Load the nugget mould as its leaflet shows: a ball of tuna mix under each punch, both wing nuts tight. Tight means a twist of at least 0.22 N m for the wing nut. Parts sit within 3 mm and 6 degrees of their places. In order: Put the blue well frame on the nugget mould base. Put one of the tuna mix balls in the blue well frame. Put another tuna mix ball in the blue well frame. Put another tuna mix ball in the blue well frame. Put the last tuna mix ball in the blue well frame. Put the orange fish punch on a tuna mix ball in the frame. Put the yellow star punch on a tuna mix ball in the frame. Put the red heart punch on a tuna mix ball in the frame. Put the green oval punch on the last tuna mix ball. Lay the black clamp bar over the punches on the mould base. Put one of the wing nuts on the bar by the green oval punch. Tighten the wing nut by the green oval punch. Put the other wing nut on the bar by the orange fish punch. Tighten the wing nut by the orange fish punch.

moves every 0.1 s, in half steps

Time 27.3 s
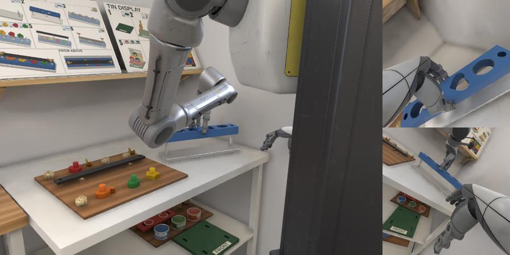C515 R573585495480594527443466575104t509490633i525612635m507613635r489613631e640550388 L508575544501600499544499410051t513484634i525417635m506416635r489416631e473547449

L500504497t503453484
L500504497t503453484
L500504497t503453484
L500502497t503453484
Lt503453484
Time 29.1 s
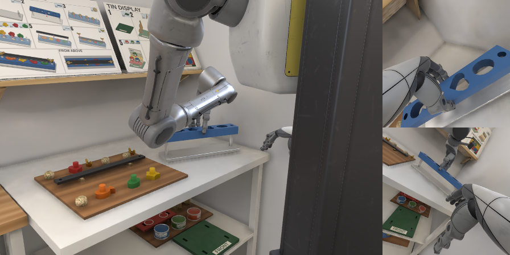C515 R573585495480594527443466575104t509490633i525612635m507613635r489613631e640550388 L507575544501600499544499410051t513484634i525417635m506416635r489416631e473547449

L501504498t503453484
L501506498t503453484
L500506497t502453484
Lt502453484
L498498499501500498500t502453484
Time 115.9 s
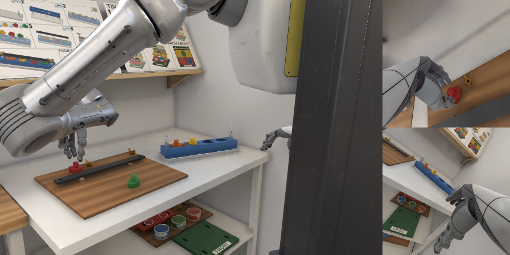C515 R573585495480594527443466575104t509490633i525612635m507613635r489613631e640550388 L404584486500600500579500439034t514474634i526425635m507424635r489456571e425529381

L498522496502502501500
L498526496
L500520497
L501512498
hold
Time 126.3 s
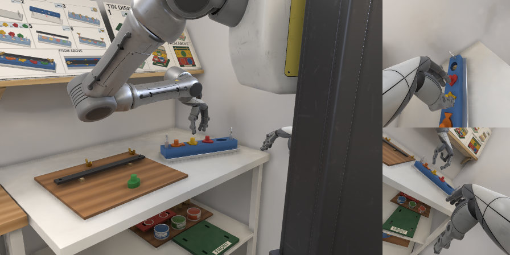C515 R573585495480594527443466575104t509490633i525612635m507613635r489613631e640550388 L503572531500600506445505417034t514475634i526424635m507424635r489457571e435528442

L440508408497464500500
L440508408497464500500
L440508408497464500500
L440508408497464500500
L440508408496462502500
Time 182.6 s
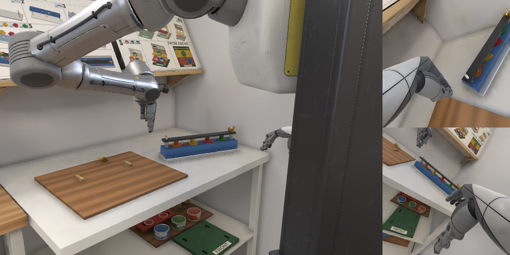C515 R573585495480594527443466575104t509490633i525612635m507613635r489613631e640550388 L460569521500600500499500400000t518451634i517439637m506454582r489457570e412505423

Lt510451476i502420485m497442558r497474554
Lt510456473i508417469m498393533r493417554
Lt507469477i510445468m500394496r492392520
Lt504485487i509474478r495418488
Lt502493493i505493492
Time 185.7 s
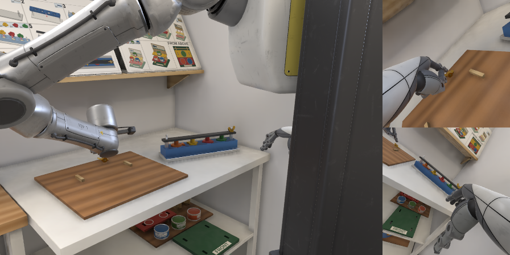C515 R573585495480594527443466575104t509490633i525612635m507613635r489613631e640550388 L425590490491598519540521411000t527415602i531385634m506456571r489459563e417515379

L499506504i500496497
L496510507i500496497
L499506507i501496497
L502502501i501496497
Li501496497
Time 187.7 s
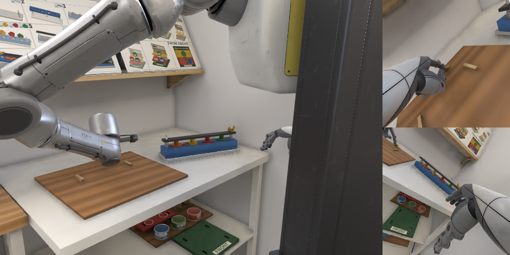C515 R573585495480594527443466575104t509490633i525612635m507613635r489613631e640550388 L427595488491598519540521411000t527415602i531382631m506456571r489459563e420519377

L503470500500498500500e487480502
L499462510498494499500e483478514
L494464522495488496500
L493474536490480494500
L490482545487474491500
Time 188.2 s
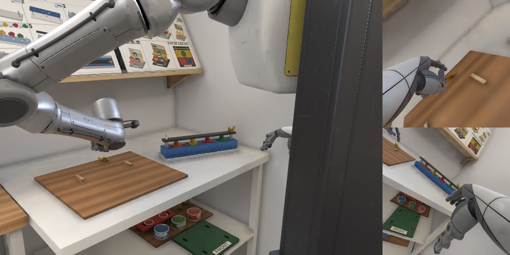C515 R573585495480594527443466575104t509490633i525612635m507613635r489613631e640550388 L425588494493599513551515415000t527415602i531381631m506456571r489459563e416516383

L489486549487472491500
L489486549487470491500
L488486548485470493500
L490486542487474494500
L496490526493486496500
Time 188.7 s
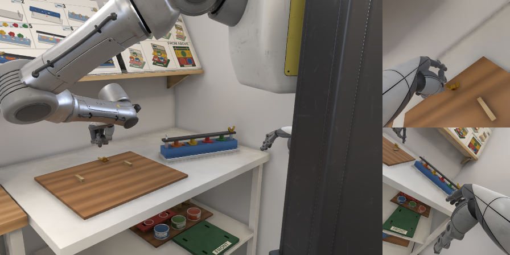C515 R573585495480594527443467575104t509490633i525612635m507613635r489613631e640550388 L422586505500600501571501429000t527415602i531381631m506456571r489459563e417519401

L501494508
hold
hold
L509506474508510507500e498496469
L519514450515520513500e498496432
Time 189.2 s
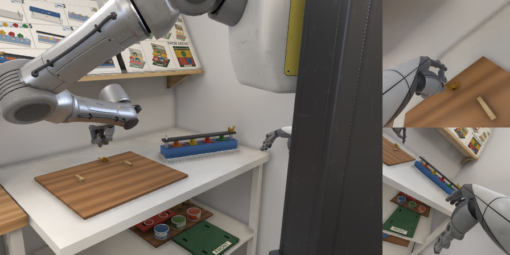C515 R573585495480594527443467575104t509490633i525612635m507613635r489613631e640550388 L422586504498600502569503428000t527415602i531381631m506456571r489459563e417519400

L522518435518526516500e502498415
L522518437519526514500e508500417
L517524453515520510500
L512530471509514508500
L506522487
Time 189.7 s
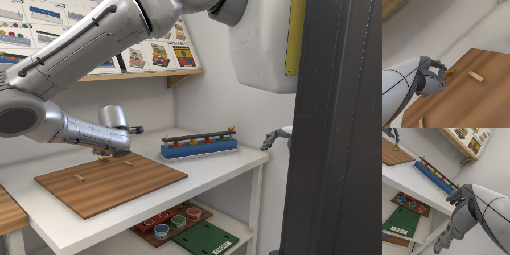C515 R573585495480594527443466575104t509490633i525612635m507613635r489613631e640550388 L427593491488598517552521417000t527415602i531381631m506456571r489459563e419520383

L504508495
hold
hold
L501500498
L501504498501500498500
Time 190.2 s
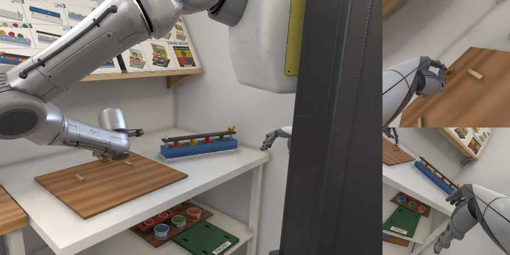C515 R573585495480594527443466575104t509490633i525612635m507613635r489613631e640550388 L426594491488598517552521417000t527415602i531381631m506456571r489459563e420521382

L501508498
L503508497
L505504494
L507500492
L508500491
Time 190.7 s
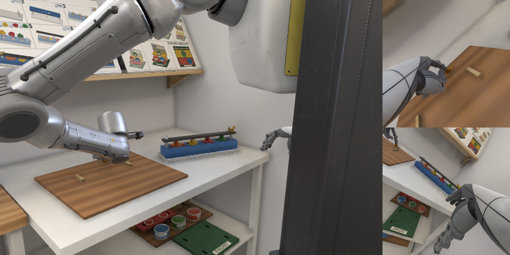C515 R573585495480594527443466575104t509490633i525612635m507613635r489613631e640550388 L427595490489598518552521417000t527415602i531381631m506456571r489459563e420522381

L508500491i500501500
L508500491
L507502492
L507502492
L507502492
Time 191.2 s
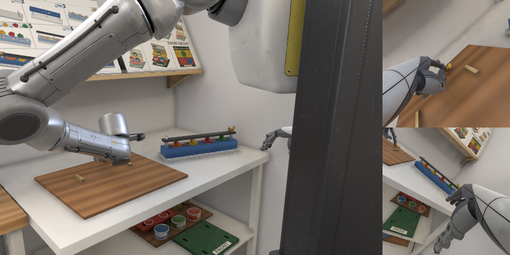C515 R573585495480594527443466575104t509490633i525612635m507613635r489613631e640550388 L428596489489598518552521418000t527415602i531380630m506456571r489459563e421523380

L507504492i500502501
L507506492
hold
hold
hold
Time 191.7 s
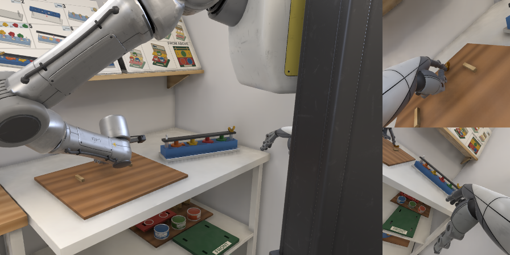C515 R573585495480594527443466575104t509490633i525612635m507613635r489613631e640550388 L429597488489598518552521417000t527415602i531382631m506456571r489459563e422523379

Li500499500
L503496500
L503488500
L503476500
L499462507498500499500
L493454520494502498500e471464525
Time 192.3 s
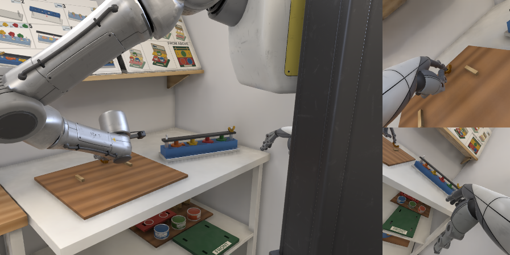C515 R573585495480594527443466575104t509490633i525612635m507613635r489613631e640550388 L429593488489598517552520417000t527415602i531381631m506456571r489459563e420521379

L483462547487504494500e463458558
L474474570481506491500e462458584
L468480583479508487500
L470482577479508487500
L482484548485504493500
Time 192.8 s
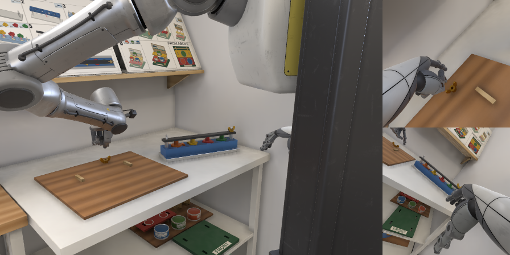C515 R573585496480594527443467575104t509490633i525612635m507613635r489613631e640550388 L422587505499600502549503413000t527415602i531381631m506456571r489459563e412511400

L495488515
hold
hold
hold
Lt498506508i497501501
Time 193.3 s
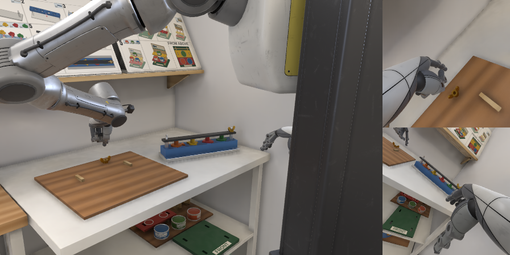C515 R573585495480594527443466575104t509490633i525612635m507613635r489613631e640550388 L421586506500600500548500412000t527415602i531381631m506456571r489459563e411510402

Lt494523523i493503502m501500502r500500502
L503498500t487563535i492505503m501498505r500499504
Lt484586524i490506502m501499506r500498507
Lt488570509i493504501m500497508r500498506
Lt494539497i494502501r500498504
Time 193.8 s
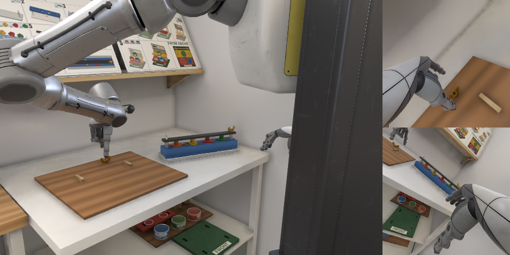C515 R573585495480594527443466575104t509490633i525612635m507613635r489613631e640550388 L421586507500600500548500412058t511495637i519387634m507455577r489458569e411510402

Lt498515496r500499502
hold
Lt500499500i500502501
L503498497500494500500t501494501i500504501
L503498497501488498500t502490501i500508501
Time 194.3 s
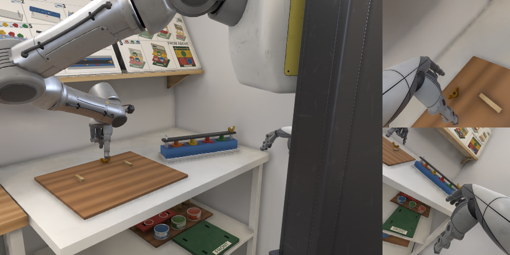C515 R573585495480594527443466575104t509490633i525612635m507613635r489613631e640550388 L421586507500600500550500413069t509507634i516390635m506453580r489457571e411510402

L503498497501490498500t502489500i500510500
Lt502490500i500510500
Lt502490500i500510500
Lt502490500i500510500
Lt502489500i500511500
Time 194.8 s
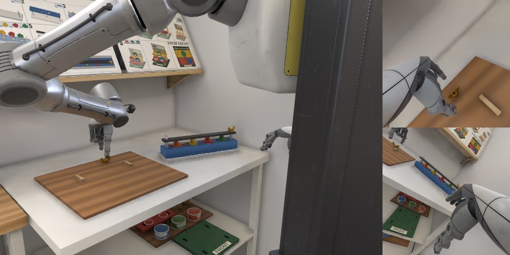C515 R573585495480594527443466575104t509490633i525612635m507613635r489613631e640550388 L421586507500600500554500416044t512490634i516407636m506453580r489457571e412511402

Lt502489500i500511500
Lt502490500i500511500
Lt502492500i500511500
Lt501494500i500505500
Lt499504500i500501500
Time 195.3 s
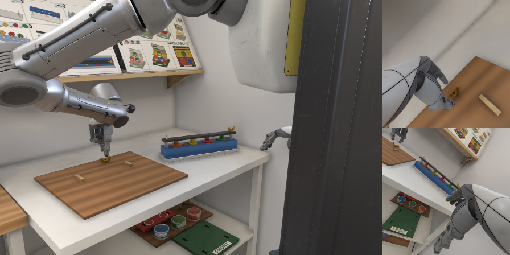C515 R573585495480594527443466575104t509490633i525612635m507613635r489613631e640550388 L421586507500600500554500416023t514476634i517422636m506453580r489457571e412511402

Lt500492498i501512497m500500499r500500499
Lt500501500i500502500m501500500r499500500
Lt500497500i499501500m500500501r499500500
Lt500490498i500508498m500500499r500500499
L503508500t500499500i499499500m499500500r501500500
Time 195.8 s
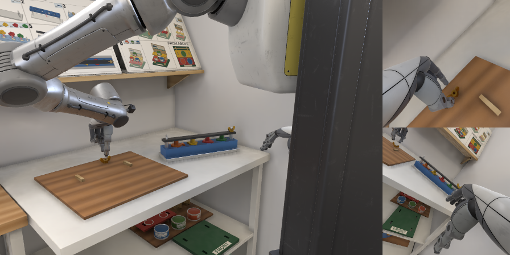C515 R573585495480594527443466575104t509490633i525612635m507613635r489613631e640550388 L421586507500600500553500416017t515473633i516427635m507453580r489457571e412511402

L503524503500500503500t500493499i501507499m500500499r501500499
L503534503t499505502i499493502m500500501r500500501
L501534498
L501524498
Li500498500
